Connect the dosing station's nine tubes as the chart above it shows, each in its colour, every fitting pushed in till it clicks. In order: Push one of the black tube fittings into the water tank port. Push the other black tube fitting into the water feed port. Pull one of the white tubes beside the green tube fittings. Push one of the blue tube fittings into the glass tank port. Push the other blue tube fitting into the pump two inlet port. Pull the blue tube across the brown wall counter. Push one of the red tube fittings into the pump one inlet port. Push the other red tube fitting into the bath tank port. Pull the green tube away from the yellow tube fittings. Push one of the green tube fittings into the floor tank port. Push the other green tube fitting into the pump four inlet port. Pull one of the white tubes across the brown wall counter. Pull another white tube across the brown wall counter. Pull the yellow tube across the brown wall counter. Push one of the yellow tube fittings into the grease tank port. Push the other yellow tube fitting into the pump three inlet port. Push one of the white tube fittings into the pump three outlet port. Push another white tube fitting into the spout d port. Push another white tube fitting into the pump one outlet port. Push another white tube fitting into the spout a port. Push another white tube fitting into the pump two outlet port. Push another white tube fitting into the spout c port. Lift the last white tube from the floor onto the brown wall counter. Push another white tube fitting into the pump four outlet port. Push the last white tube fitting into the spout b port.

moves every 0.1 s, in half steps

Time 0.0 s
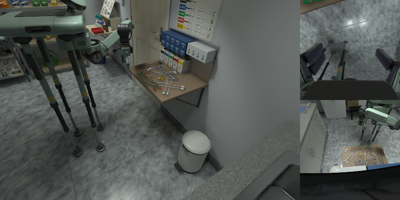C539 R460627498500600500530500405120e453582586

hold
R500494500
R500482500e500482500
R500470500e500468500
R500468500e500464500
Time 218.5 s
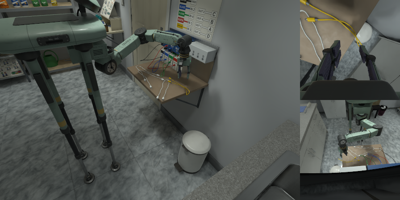C539 R563639495514599503591488461048e485589548

R475484586510438504500
R475482586511440506500
R472482586511440506500
R472488586510438507500e473472507
R472496583508438509500e479476504
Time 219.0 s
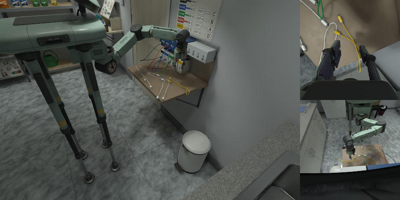C539 R556635517503599517599494514048e477584553

R478520569507440510500e491494503
R481548555507442510500e503510503
R487572535506452509500e511526506
R490580524504462507500e513532507
R491570517501478504500e506526509
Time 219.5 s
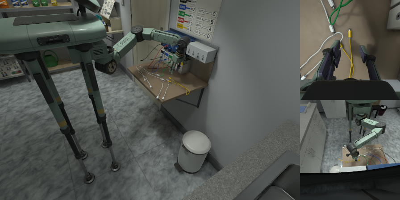C539 R552650529487597519583500555048e477587554

R491550517501492501500e497520511
R494522511
hold
hold
hold
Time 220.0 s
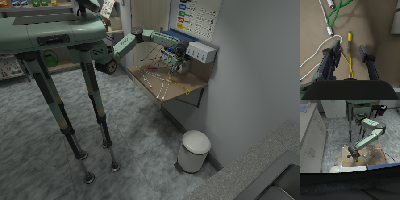C539 R551655530487597519583500556048e477590556

hold
R499512501500500500474
R496526504
R494534506
R496534507500502500500
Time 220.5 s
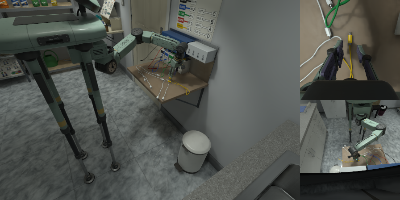C539 R550660531487597519583500556030e477592557

R496538507
R494540508
R493536507e496512507
R496530504e496506504
R499518501
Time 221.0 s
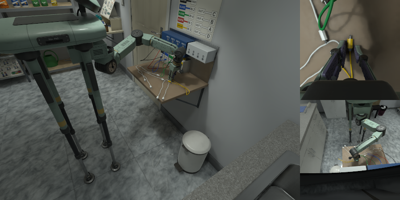C539 R549668533487597519583500555022e476596559

hold
hold
R500504500500500500478
hold
hold
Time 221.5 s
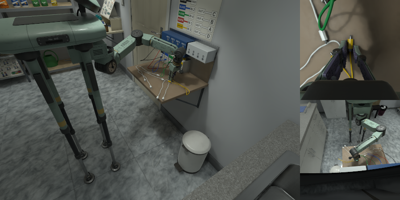C539 R549669533487597519583500555013e476596559

hold
R501502501
hold
hold
hold
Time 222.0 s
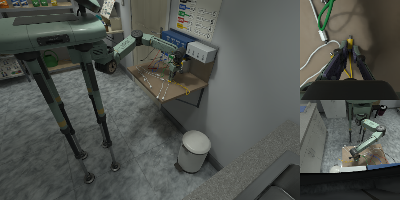C539 R549669533487597519583500555012e476596559

R504482496
R507460493500502500500
R509446494497510503500
R507450502494522508500
R507466504493534515500
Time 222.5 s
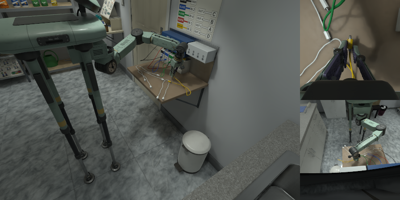C539 R551658532486597518589505546012e477593557

R504482504493542521500e521498485
R503490506493546524500e524500482
R503488506494548523500
R500490506495548524500
R500490506498548524500
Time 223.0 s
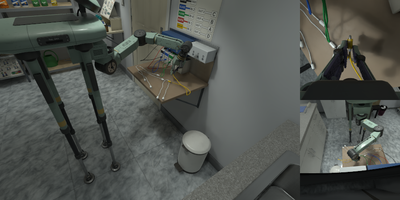C539 R551655534473594522596526505012e482594553

R501490507501548524500
R503490509503548523500e524492476
R503492509505548523500
R503492509508548523500
R503492509508548523500e517474472
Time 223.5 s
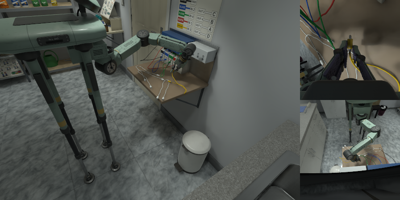C539 R552653536467586538582546467012e488593547

R504492510510548521500e513464470
R504490510511548520500e509472477
R506492511514548520500e504482484
R504496513515548519500e503484489
R505496514515546516500e499484493
